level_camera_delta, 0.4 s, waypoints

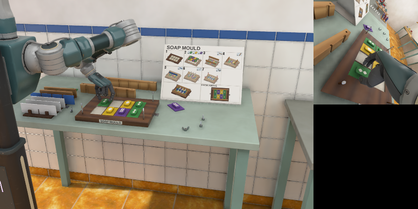R -268 620 1444, 0 100 0, 97 0 -25, 41, tips 15 19 124, 23 75 126, 6 75 125, -10 40 63, -21 39 58. Base. Camera 669, 0 42 91, 100 1 0

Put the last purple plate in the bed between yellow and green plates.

R499471500500500500502t500500500i500501500m500501500r500500503l500500501 B500500500
